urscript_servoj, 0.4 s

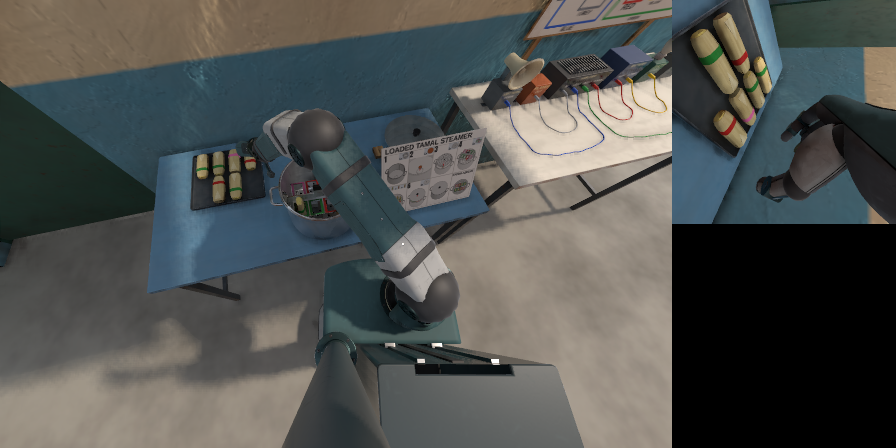R joints -43 56 81 -13 -59, 623 491 208, 71 -5 -71, 7 100 0, 36, tips 15 11 124, 15 82 125, 6 44 74. Torso joints 721. Base. Head 0 66. Camera 0 173 890, 41 0 -91, 0 -100 0
servoj([-0.7447, 0.9835, 1.4139, -0.2293, -1.0286])
rq_move(158)
set_thumb([0.015, 0.011, 0.124])
set_index([0.015, 0.082, 0.125])
set_middle([0.006, 0.044, 0.074])
set_torso([0.721])
set_base([0.000, 0.000, 0.0000])
set_head([0.0036, 1.1498])

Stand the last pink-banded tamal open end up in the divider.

servoj([-0.7446, 0.9844, 1.4129, -0.2287, -1.0281])
set_middle([0.006, 0.044, 0.073])
set_base([0.038, 0.001, 0.0425])
